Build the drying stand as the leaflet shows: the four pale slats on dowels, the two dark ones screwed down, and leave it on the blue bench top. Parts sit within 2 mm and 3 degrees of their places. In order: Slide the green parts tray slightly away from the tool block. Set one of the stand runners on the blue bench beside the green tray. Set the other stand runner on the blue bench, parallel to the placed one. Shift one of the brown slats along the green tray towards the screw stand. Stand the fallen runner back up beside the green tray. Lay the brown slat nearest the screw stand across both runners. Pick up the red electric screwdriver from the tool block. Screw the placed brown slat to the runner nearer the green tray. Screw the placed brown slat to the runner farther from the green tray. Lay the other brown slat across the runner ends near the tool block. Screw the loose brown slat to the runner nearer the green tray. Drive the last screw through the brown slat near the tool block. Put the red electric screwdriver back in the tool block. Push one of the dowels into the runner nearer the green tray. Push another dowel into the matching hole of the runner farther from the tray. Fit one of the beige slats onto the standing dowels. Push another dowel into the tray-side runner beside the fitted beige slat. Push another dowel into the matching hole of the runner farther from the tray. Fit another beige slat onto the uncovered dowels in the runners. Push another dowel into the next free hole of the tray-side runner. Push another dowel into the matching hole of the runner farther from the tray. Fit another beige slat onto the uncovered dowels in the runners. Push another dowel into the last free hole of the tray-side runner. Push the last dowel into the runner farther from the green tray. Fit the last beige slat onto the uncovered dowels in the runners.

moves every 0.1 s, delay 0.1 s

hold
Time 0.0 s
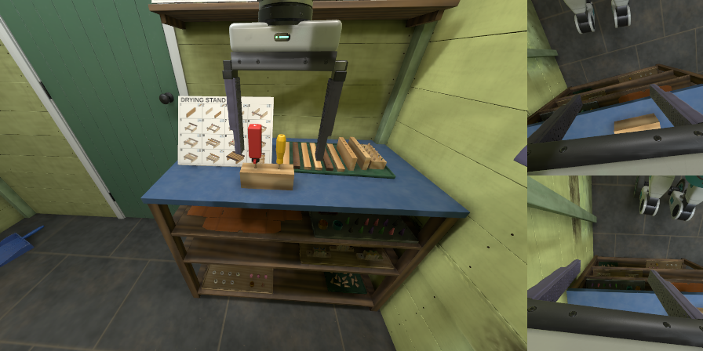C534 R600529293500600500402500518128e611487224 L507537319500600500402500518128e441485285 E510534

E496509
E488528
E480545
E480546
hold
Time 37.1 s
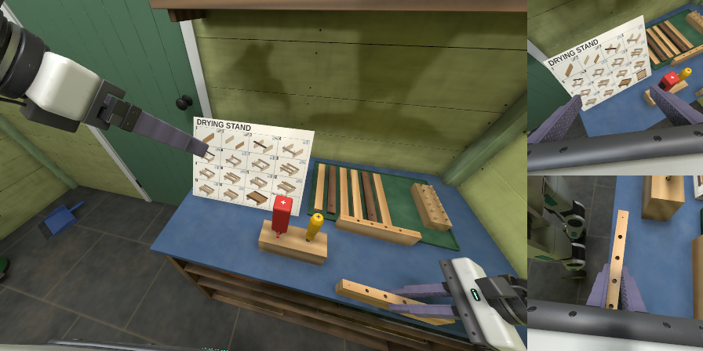C545 R576629269452587514528500596020e635524208 L461546320537577552581500442128e371527264 E505545

R500503500
R500502500
hold
hold
R500501500500500500513
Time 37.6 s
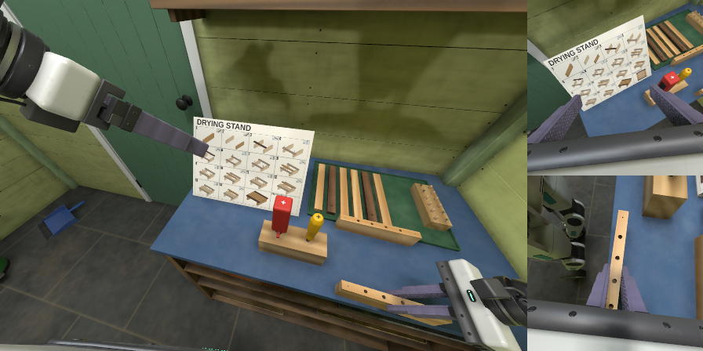C545 R576631269452587514528500596020e635525208 L461546320537577552581500442128e371527264 E505545

hold
hold
hold
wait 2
R500499500
R500494500
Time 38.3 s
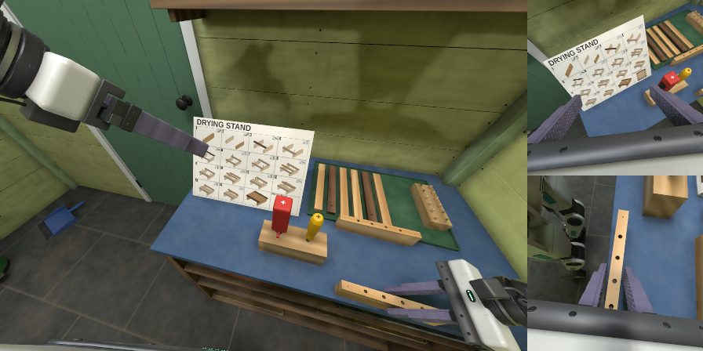C545 R576631269452587514529500596033e635525208 L461546320537577552581500442128e371527264 E505545

R500488500
R500482500
R500480500
R500487500
hold
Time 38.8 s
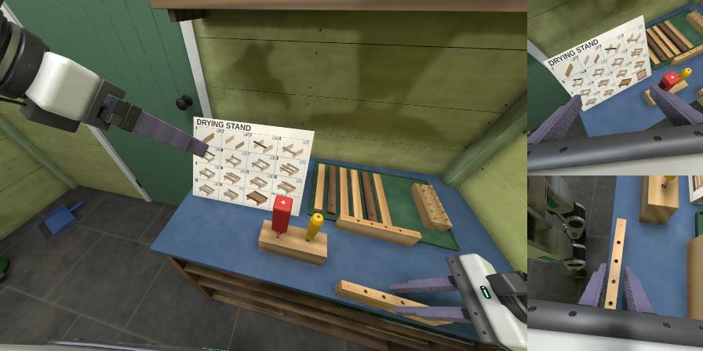C545 R576623269453587514529500596033e634519206 L461546320537577552581500442128e371527264 E505545

hold
hold
hold
R503494511500509500505
R507490525500519500500
R511492540499522499500
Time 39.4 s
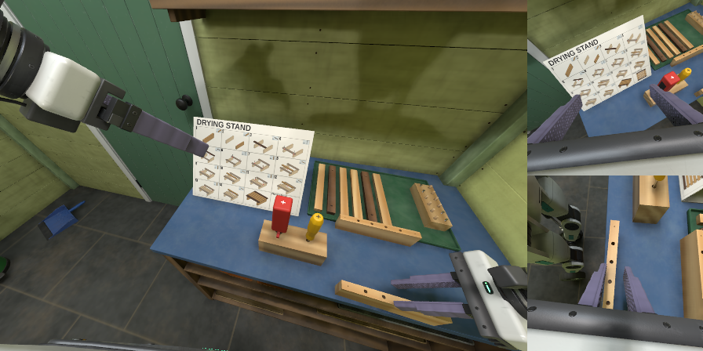C545 R577621273454587518538500593033e633518205 L461546320537577552581500442128e371527264 E505545

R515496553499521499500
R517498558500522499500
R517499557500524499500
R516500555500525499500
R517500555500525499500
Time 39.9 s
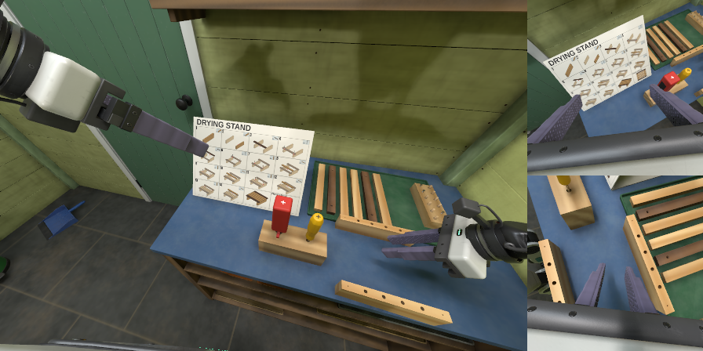C545 R586619304468588535576501566038e637538215 L461546320537577552581500442128e371527264 E505545

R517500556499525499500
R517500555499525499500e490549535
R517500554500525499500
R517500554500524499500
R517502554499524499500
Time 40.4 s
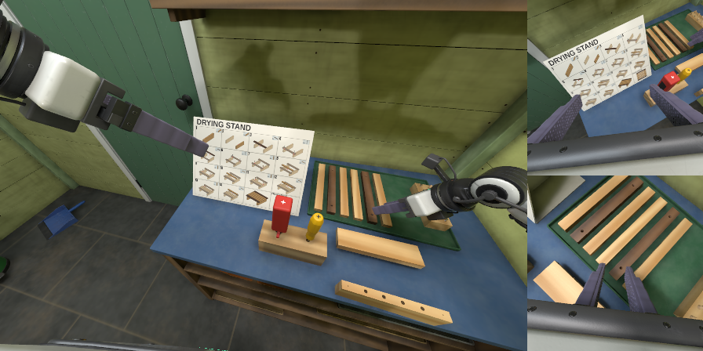C545 R595619331486589544596501529038e633560230 L461546320537577552581500442128e371527264 E505545

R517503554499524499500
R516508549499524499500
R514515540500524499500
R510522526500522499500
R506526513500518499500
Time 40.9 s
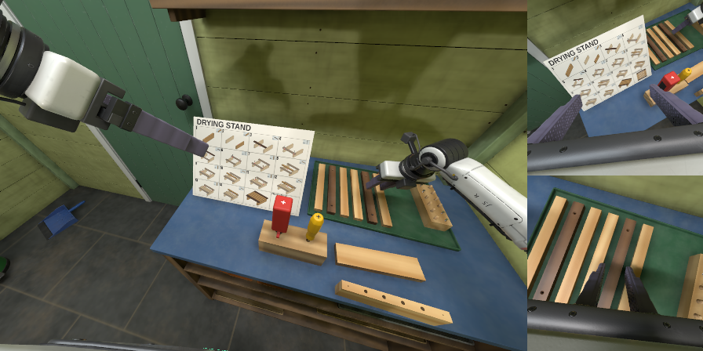C545 R603624356506590543599501484038e619572254 L461546320537577552581500442128e371527264 E505545

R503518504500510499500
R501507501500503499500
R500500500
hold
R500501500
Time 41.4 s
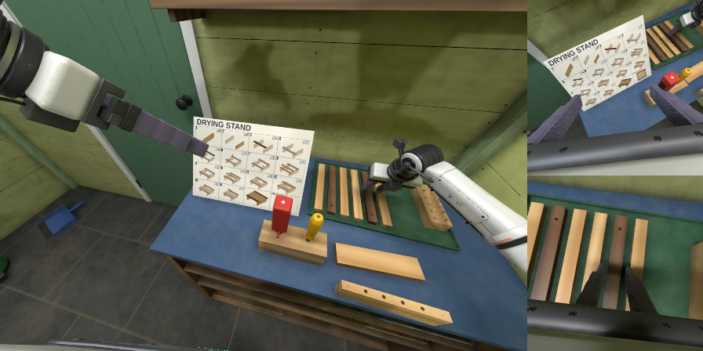C545 R604630359512590542596500471038e614575258 L461546320537577552581500442128e371527264 E505545

R500507500
R500513500
R500515500
R499514500
R499508500
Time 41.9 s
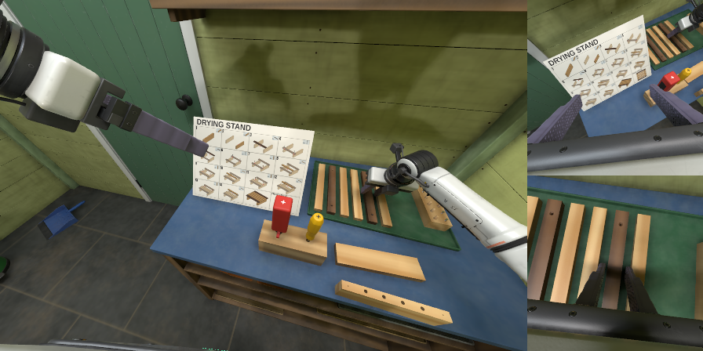C545 R604635359512590542596500471038e614576258 L461546320537577552581500442128e371527264 E505545

hold
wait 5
R500501499
hold
hold
hold
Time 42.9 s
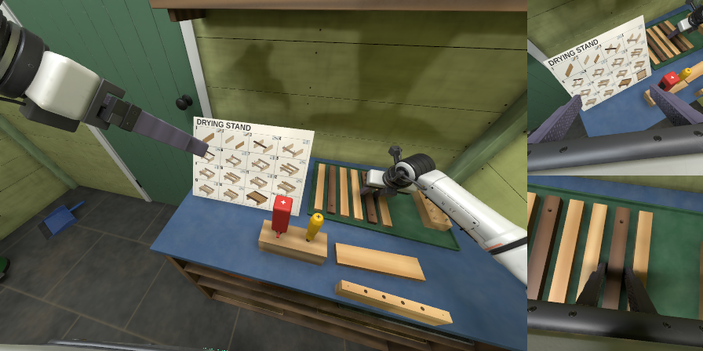C545 R604637358512590542596500471038e613577257 L461546320537577552581500442128e371527264 E505545

R500500500500501500463
hold
hold
hold
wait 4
R499485500
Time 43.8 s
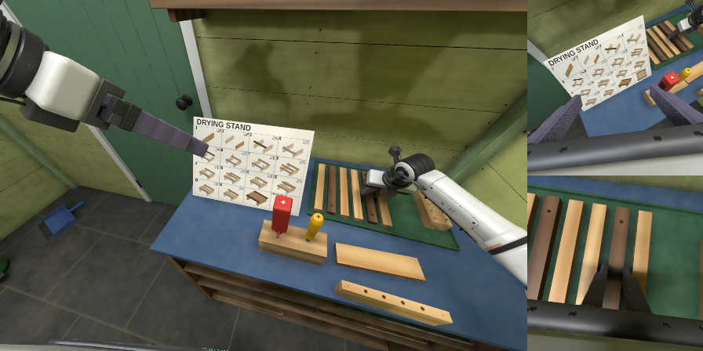C545 R604637358513590542596500471027e613577257 L461546320537577552581500442128e371527264 E505545

R500469498
R501458489
R501457478
R502467464500499500500
R503480453
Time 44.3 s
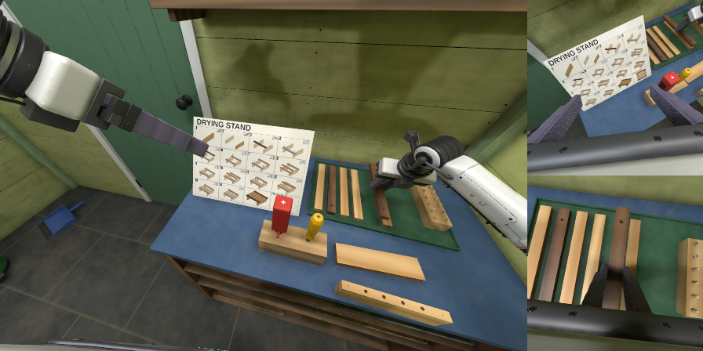C545 R604618349513590542596500471027e621571251 L461546320537577552581500442128e371527264 E505545

R503491448
R503498446
R503501445
R503501445
R503501445
